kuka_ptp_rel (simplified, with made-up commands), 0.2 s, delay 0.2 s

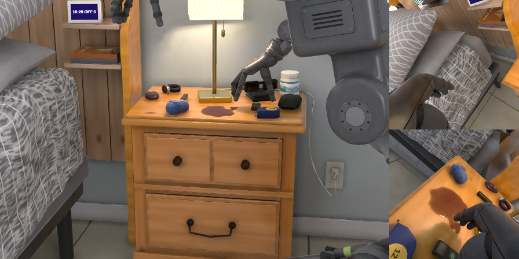R joints 10 65 -15 93 79 -40 -26, 461 -429 40, 0 0 -100, 89 45 0, 95, tips 15 -8 124, 21 102 126, 4 102 125, -13 102 122, -27 100 105. L joints 108 8 -91 84 -121 82 -102, 599 -58 307, 0 0 -100, -100 0 0, 96, tips 15 12 123, 21 -106 124, 4 -106 125, -13 -107 122, -28 -104 102. Torso joints 146. Camera -396 1256 549, 51 -80 -31, -84 -53 0

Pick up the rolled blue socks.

R: PTP_REL {A1 4.76, A2 -4.61, A3 -1.92, A4 1.57, A5 -13.41, A6 -3.95, A7 15.85}
